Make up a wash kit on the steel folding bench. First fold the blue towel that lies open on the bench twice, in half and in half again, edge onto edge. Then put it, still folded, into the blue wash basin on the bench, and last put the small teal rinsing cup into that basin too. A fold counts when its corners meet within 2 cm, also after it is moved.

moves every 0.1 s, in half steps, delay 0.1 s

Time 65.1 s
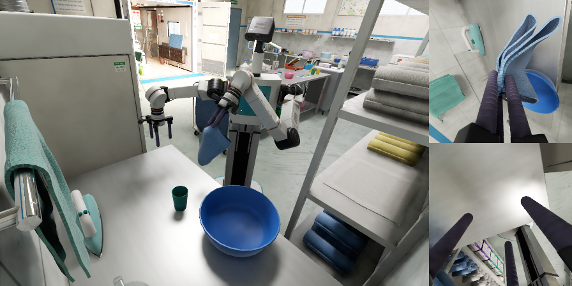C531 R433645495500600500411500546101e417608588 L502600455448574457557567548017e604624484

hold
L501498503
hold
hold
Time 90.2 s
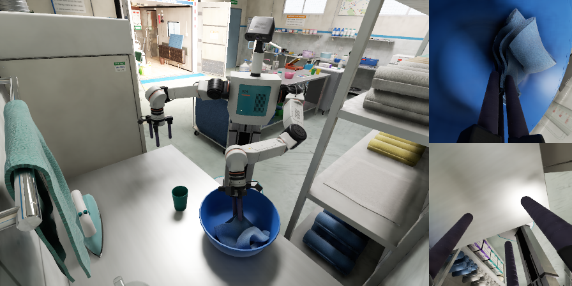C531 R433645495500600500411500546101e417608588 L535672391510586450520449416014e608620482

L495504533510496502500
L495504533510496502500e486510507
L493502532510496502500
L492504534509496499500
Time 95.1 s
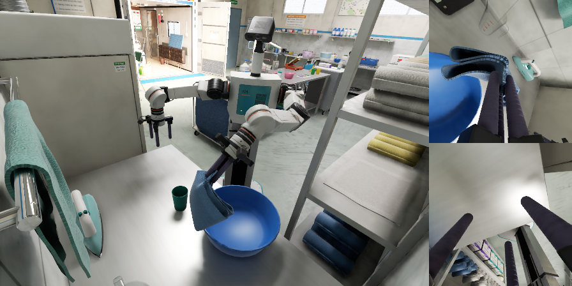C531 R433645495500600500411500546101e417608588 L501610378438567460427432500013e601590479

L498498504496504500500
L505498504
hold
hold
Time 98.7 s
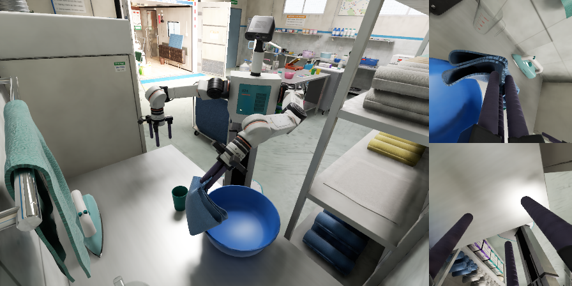C531 R433645495500600500411500546101e417608589 L498616377435566461427432507013e599592479

L504556506e497534503
L520548510500500500500e517542496
L535538515503498499500
L546528515504498500500
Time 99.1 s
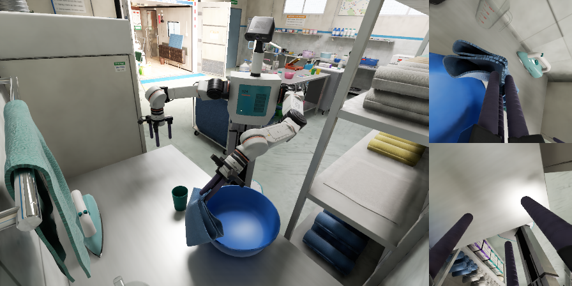C531 R433645495500600500411500546101e417609588 L499631378435566461427432507013e603601479

L547528517505498498500
L542532518505498498500
L539534516504498495500
L538538514504498495500e523524501
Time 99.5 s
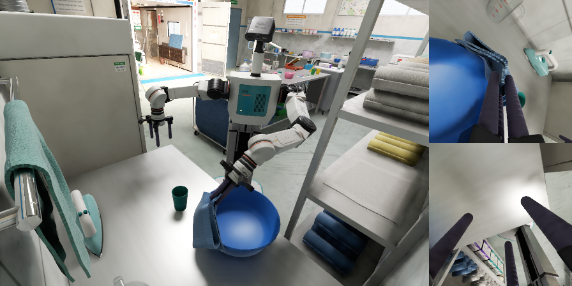C531 R433645495500600500411500546101e417609588 L508638381437568462426433503013e615607477

L536540513504498495500e515524500
L535542510504498495500e516520502
L534542512505498493500e514518504
L532540511505498493500
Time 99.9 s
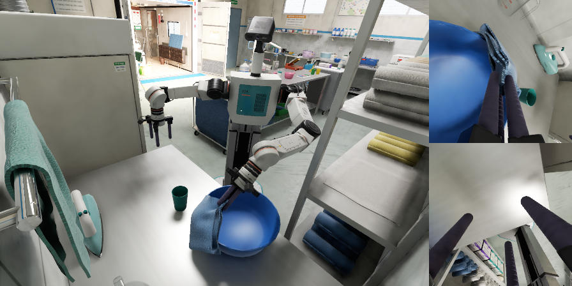C531 R433645495500600500411500546101e417608588 L514646383440571463424435500013e622612478

L530542512506498492500
L530540511506496492500
L528540510506496492500
L530540511506496492500e501512503
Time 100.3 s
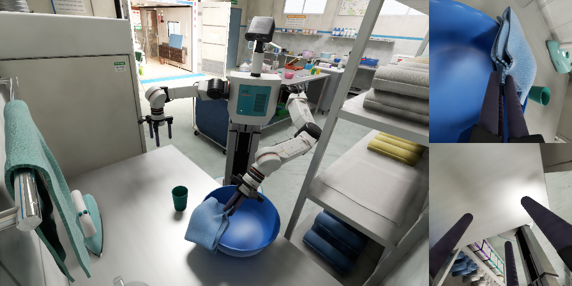C531 R433645495500600500411500546101e417608588 L521656385444575464421439496013e626615478

L532538511506496492500e501514503
L532534511506496490500e499508502
L532530511507494488500
L532526511507494488500
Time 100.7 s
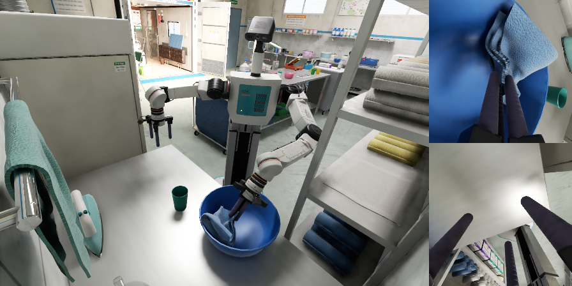C531 R433645495500600500411500546101e417608588 L528666387451580466417445491013e629618479

L534524512505494487500
L536520513505494487500
L536514513506494490500
L536510513506494492500e506502500
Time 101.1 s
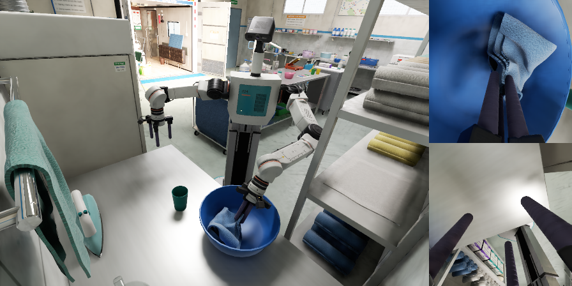C531 R433645495500600500411500546101e417608588 L534671389459585468413453485013e631617479

L538508512504496491500e509500499
L536506513504496491500e509498499
L536504513504496491500e509498499
L536506513506496492500e507496499
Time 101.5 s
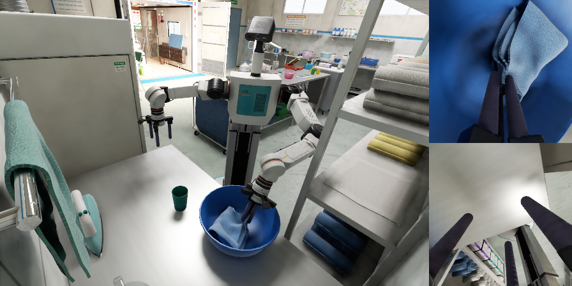C531 R433645495500600500411500546101e417608588 L542674391466589469411459481013e635617479

L532504511506496492500e503496499
L519500506
L507500503502498496500
hold
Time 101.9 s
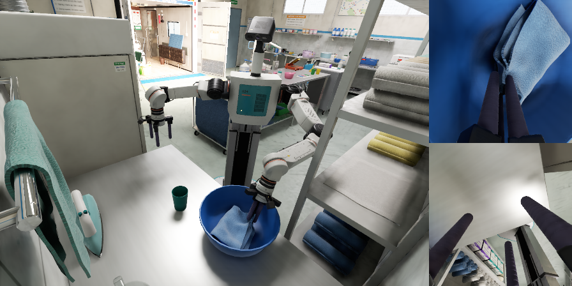C531 R433645495500600500411500546101e417608588 L548675393472592471409465477013e638616479

hold
L503498503500500500500
hold
R508494490497498501495
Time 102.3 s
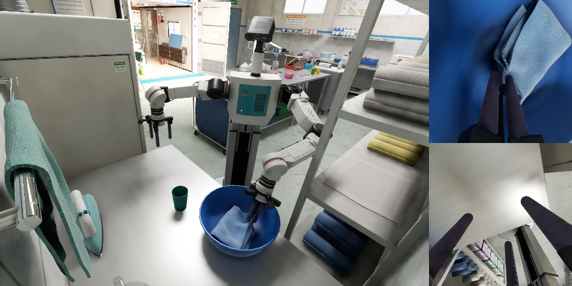C531 R433645495500600500411500546101e417608588 L548675393473592471409466476013e638616479

R517492470492494499500
R529488445487488495486
R541482422483482493500
R547478409480480492478
